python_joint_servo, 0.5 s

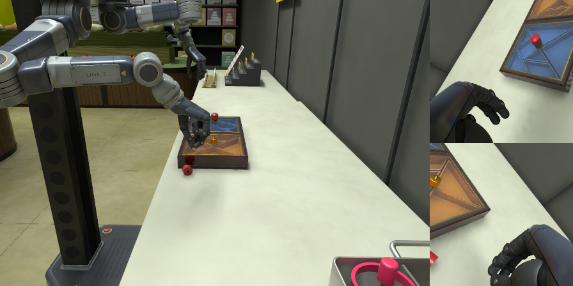R joints 92 67 -97 106 74 -54 -13, 424 -328 141, 1 0 -100, 90 44 1, 0, tips 15 42 124, 24 51 125, 6 50 125, -10 41 60, -21 41 55. L joints -2 96 103 104 -71 -100 -138, 365 394 204, -6 5 -100, -82 57 8, 39, tips 15 -20 124, 24 -73 125, 6 -74 125, -10 -40 66, -22 -39 59. Torso joints 632. Base. Camera 499 -1110 445, -2 93 -36, 100 3 1
right.servo_j([1.614, 1.165, -1.692, 1.856, 1.287, -0.939, -0.235])
right.gripper.move(0.000)
right.move_thumb(0.015, 0.042, 0.124)
right.move_index(0.024, 0.051, 0.125)
right.move_middle(0.006, 0.050, 0.125)
right.move_ring(-0.010, 0.041, 0.060)
right.move_little(-0.021, 0.041, 0.055)
left.servo_j([-0.030, 1.682, 1.795, 1.820, -1.241, -1.743, -2.400])
left.gripper.move(0.039)
left.move_thumb(0.015, -0.020, 0.124)
left.move_index(0.024, -0.073, 0.125)
left.move_middle(0.006, -0.074, 0.125)
left.move_ring(-0.010, -0.040, 0.066)
left.move_little(-0.022, -0.039, 0.059)
torso.move(0.632)
base.move(0.000, 0.000, 0.000)

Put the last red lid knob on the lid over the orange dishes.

right.servo_j([1.617, 1.164, -1.692, 1.857, 1.289, -0.939, -0.239])
right.move_thumb(0.015, 0.045, 0.123)
right.move_index(0.023, 0.049, 0.124)
right.move_middle(0.006, 0.048, 0.125)
right.move_little(-0.020, 0.040, 0.055)
left.servo_j([-0.033, 1.683, 1.794, 1.824, -1.241, -1.744, -2.403])
left.move_thumb(0.015, -0.019, 0.124)
left.move_index(0.024, -0.074, 0.125)
left.move_ring(-0.010, -0.040, 0.065)
left.move_little(-0.021, -0.039, 0.059)
base.move(-0.003, -0.001, 0.000)
